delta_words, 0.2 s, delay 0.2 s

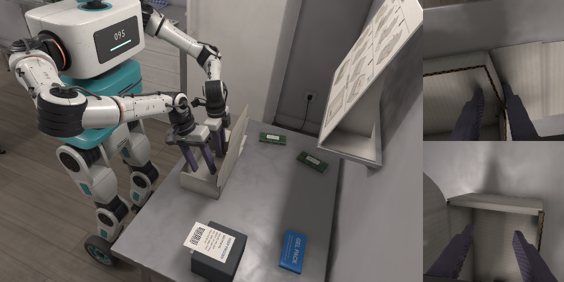R 9 670 660, 35 94 -5, -83 33 45, 61. L 73 723 809, 16 98 -6, 38 0 93, 30. Base. Camera 741, 3 64 77, 100 -5 0

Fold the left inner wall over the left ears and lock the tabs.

R left 3 down 12 away 2 tipaway 5 ccw 2 tipleft 3 close 5 L up 25 away 1 tipaway 0 B500500500
